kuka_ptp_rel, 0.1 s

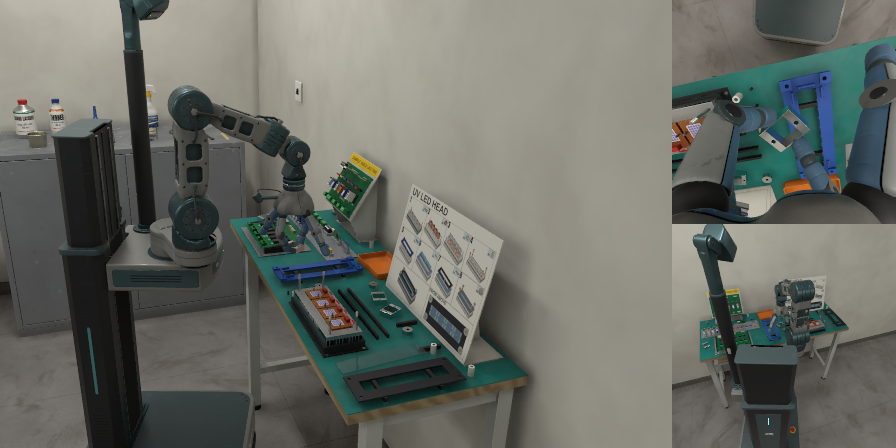R joints 60 -81 -6 129 -1 58 -31, 392 -47 127, 0 1 -100, 62 79 0, 32, tips 0 -25 158, 112 0 148, 0 26 158, -112 0 148. Torso joints 535. Base. Camera 448 -1642 792, 4 93 -36, 100 -3 3

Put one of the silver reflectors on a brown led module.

PTP_REL {A1 1.30, A2 3.75, A3 1.81, A4 -2.05, A5 0.00, A6 0.28, A7 -0.66}
GRIP(17.3)
